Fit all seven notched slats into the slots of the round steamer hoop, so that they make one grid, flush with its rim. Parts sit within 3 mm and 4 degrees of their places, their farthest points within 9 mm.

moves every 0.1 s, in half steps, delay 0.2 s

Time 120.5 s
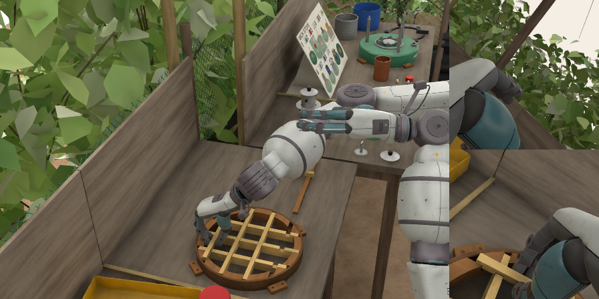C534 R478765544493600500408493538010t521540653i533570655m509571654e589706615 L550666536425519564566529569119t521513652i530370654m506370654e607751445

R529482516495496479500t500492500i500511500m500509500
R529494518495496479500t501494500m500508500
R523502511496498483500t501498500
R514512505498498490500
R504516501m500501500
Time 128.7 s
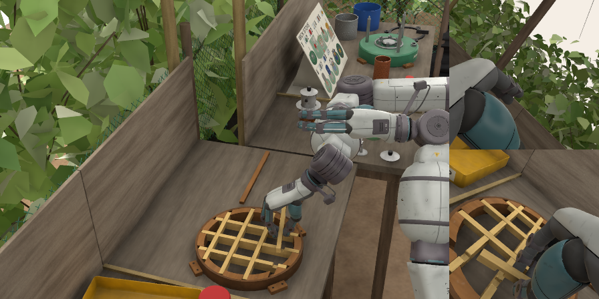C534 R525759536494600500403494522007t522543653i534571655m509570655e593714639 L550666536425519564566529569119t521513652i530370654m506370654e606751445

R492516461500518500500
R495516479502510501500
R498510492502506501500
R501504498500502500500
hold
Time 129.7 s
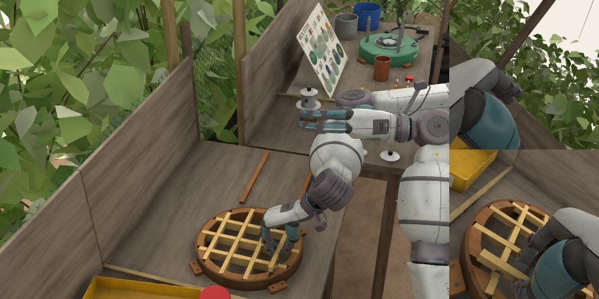C534 R523763527494600503407493535007t522543653i534571655m509570655e591716624 L550666536425519564566529569119t521513652i530370654m506370654e607751445

hold
R500500500
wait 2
R500504500
R502508500
R502512500
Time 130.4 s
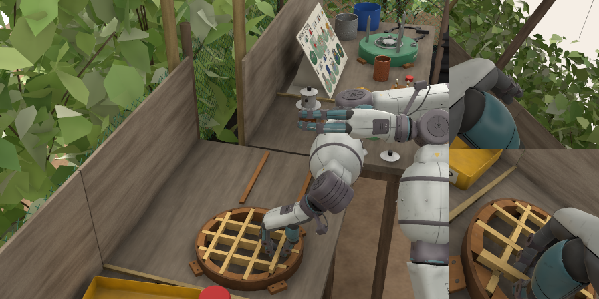C534 R523764527495600505406493533007t522543653i534571655m509570655e591716624 L550666536425519564566529569119t521513652i530370654m506370654e607751445

R500516500
hold
R500506500
R500502500500500502500
hold
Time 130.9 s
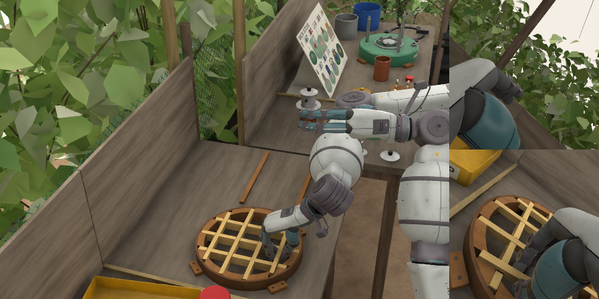C534 R523767527495600505406493533007t522543653i534571655m509570655e591717624 L550666536425519564566529569119t521513652i530370654m506370654e607751445

hold
R498504500
R498506500
R500508500
hold
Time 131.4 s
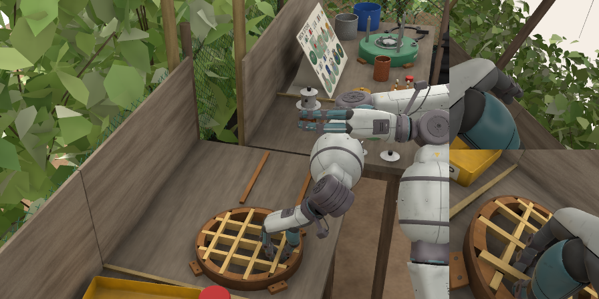C534 R523767527494600505406492533007t522543653i534571655m509570655e591717624 L550666536425519564566529569119t521513652i530370654m506370654e607751445

hold
R498504500
hold
R500500500
Rt501509497i499496498m499494497
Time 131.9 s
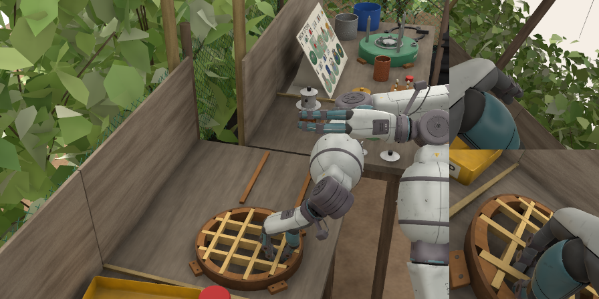C534 R523768527494600505406493533007t522543653i534571655m509570655e591718624 L550666536425519564566529569119t521513652i530370654m506370654e607751445

Rt500503499i500499499m500498499
R500498500t500499500i500501500m500501500
R500496500
R500492500t500499500i500501500m500501500
R500480500500500498500t500499500i500501500m500501500e498484500
R502468501499500494500t500497500i500503500m500503500e497476503
R514468509493502487500t500494500i500507500m500508500
R529480516489502482500t500492500i500509500m500509500
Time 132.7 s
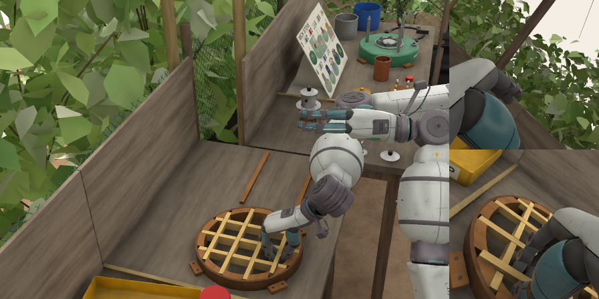C534 R523765527495600505406494533011t522541654i534573655m509572655e591715624 L550666536425519564566529569119t521513652i530370654m506370654e607751445

R529492518489502482500t500495500i500506500
R524502515490502484500t500498500i500503500
R514512507
R504516501499500496500
R500516500
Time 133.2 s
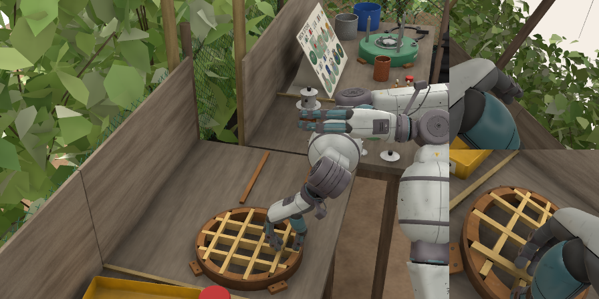C534 R530762530509600496407510535027t522534654i534581655m509582655e592718630 L550666536426519564567529569119t521513652i530370654m506370654e606751445

R500516500t500501500
R500514500m500501500
R500514500
hold
hold
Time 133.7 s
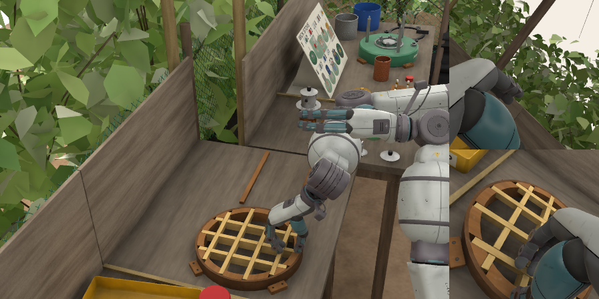C534 R530764530509600496407510535026t522534654i534581654m509581654e592719630 L550666536425519564566529569119t521513652i530370654m506370654e606751445

Ri500502501
Re503520497
Rm500502500e507536494
Ri500503501e508544490
Rt500499500i500504501m499503500e508542490
R500506500t500495500i500509501m499507500
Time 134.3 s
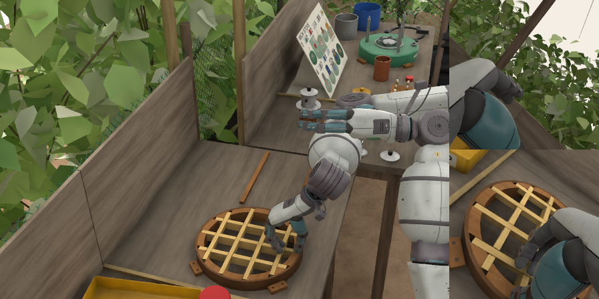C534 R530764530509600496407509535026t522534654i533580654m509582654e593724629 L550666536425519564566529569119t521513652i530370654m506370654e607751445

R500496500t500492500i500514501m500510500
R500484500t500490499i500518500m500510500e494474501
R500470500i500514499m501505500e491452506
R500450502t500496500i500502500e492462502
R499434504i500496500e495474497
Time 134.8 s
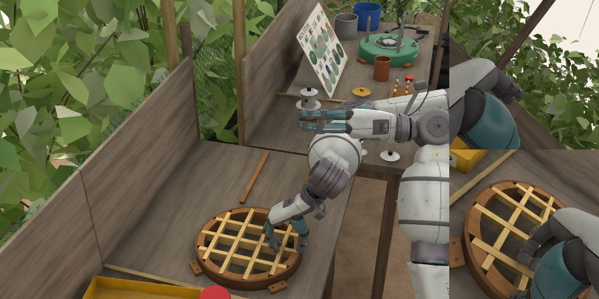C534 R530762530510599496407510535048t522526653i533596655m509593654e592722629 L550666536426519564567529569119t521513652i530370654m506370654e607751445

R497422513e496472501
R495418524i500497500e497460513
R492436545e502468533
R488456563e507484546
R488480569e510518541
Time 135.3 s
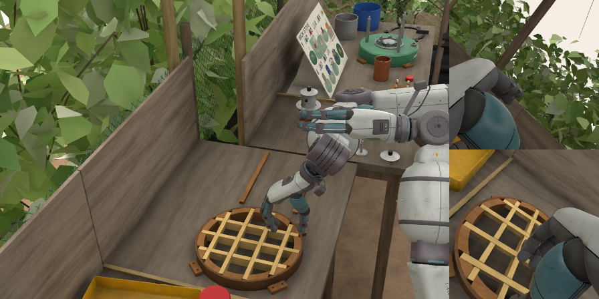C534 R530743534509599496407510534050t521523653i533594655m509593654e592713632 L550666536426519564566529569119t521513652i530370654m506370654e607751445

R489494558e511540528
R492502541e510526524
R494502528e506498523
R497500513e503492514
Re501496504
